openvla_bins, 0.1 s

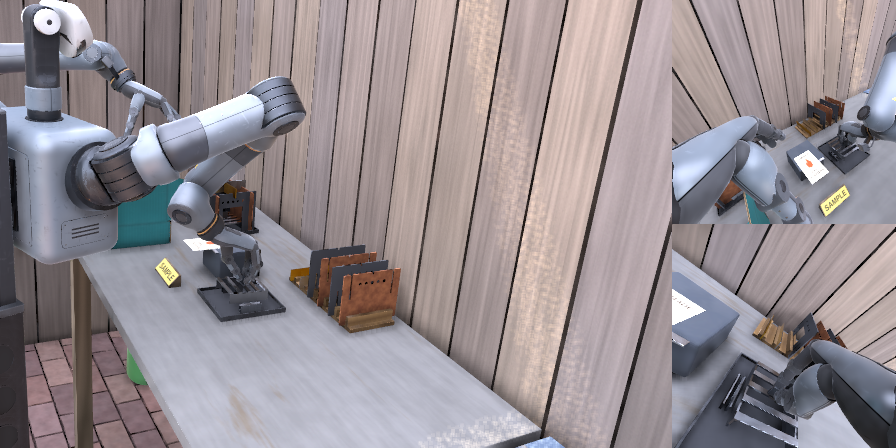R -217 117 1665, 5 93 37, 93 -17 32, 0, tips 17 41 122, 24 54 125, 6 57 124, -13 50 121. L -452 -226 1784, 9 99 -11, -95 5 -31, 96, tips 17 13 122, 29 -106 123, 6 -107 125, -18 -107 121. Camera 751, 10 -94 -33

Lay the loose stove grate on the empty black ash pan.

128 131 129 128 128 128 0 128 128 128 128 128 128 128 128 128 128 128 128 128 128 128 128 128 128 255 128 128 128 128 128 128 128 128 128 128 128 128
